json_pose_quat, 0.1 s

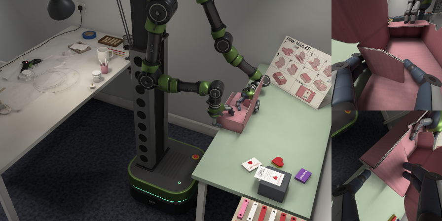R 394 -99 855, 31 53 -78, 38 68 62, 70, tips 0 -45 146, 12 43 147, -12 43 146. L 463 92 820, 24 -95 -22, -96 -20 -18, 72, tips 0 45 145, 12 -44 146, -12 -45 147. Base. Camera 803 -1580 2052, -37 71 -60, 89 46 0
{"right": {"position": [0.394, -0.099, 0.855], "rotation": [0.088, 0.241, 0.913, 0.316], "gripper": 0.070, "thumb": [0.000, -0.045, 0.146], "index": [0.012, 0.043, 0.147], "middle": [-0.012, 0.043, 0.146]}, "left": {"position": [0.463, 0.092, 0.820], "rotation": [0.337, 0.569, -0.533, 0.528], "gripper": 0.072, "thumb": [0.000, 0.045, 0.145], "index": [0.012, -0.044, 0.146], "middle": [-0.012, -0.045, 0.147]}, "base": [0.000, 0.000, 0.000]}

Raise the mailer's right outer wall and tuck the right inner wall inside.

{"right": {"position": [0.404, -0.099, 0.852], "rotation": [0.076, 0.245, 0.910, 0.326], "gripper": 0.069, "index": [0.012, 0.042, 0.147], "middle": [-0.012, 0.040, 0.147]}, "left": {"position": [0.459, 0.091, 0.810], "rotation": [0.325, 0.568, -0.545, 0.525], "gripper": 0.091, "thumb": [0.000, 0.065, 0.143], "index": [0.012, -0.043, 0.146]}}
